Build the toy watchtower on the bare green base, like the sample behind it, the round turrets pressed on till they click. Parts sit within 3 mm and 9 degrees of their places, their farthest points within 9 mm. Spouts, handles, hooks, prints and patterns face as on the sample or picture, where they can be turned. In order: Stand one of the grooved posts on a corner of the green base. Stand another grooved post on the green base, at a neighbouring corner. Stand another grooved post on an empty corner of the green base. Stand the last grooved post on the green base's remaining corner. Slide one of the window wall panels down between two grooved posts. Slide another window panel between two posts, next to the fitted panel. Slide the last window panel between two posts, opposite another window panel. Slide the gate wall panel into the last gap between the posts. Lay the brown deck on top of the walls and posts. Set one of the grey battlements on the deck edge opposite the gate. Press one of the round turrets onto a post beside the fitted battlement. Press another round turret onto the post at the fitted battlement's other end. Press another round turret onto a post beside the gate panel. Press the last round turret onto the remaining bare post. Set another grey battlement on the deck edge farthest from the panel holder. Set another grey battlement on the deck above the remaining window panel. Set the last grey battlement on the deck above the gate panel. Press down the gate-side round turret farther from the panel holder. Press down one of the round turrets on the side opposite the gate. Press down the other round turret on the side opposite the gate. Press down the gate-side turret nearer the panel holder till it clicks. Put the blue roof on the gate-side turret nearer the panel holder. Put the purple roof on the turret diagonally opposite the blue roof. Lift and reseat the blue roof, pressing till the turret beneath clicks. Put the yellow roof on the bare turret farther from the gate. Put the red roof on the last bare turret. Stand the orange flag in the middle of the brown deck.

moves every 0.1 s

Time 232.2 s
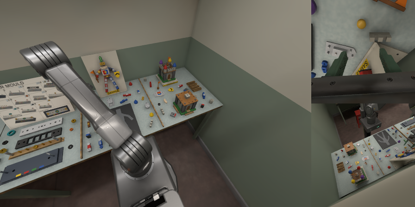C551 R378668402522594524423501564066e410550333

R481508524502508500500
R488505516502506500500
R494502508
hold
hold
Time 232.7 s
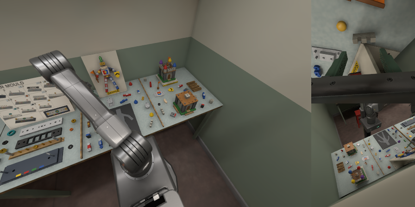C551 R373670409524594525428500569066e405560337

hold
R501499500
hold
R502498500
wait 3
R499505499
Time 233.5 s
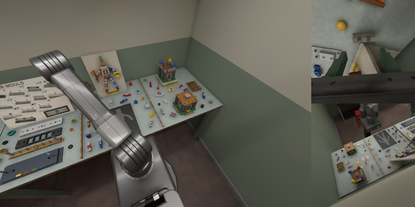C551 R373670409524594525428500569066e405559337

R497511500
R497518500
R500522499
R501519499
R501513499
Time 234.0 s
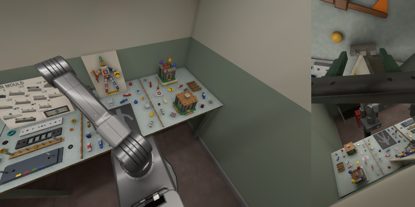C551 R372680409524594525428500569066e402566339

R501506500
hold
hold
R501499499500500500476
hold
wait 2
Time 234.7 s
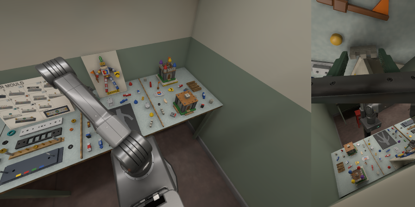C551 R372681409524594525428500569053e402567339

hold
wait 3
R501490500
R501479500
R502468499
R501460499
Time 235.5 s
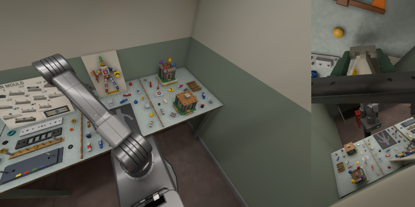C551 R372674409524594525428500569053e404562338

R501455500
R501454500
R501454500
R501454499
R502454499
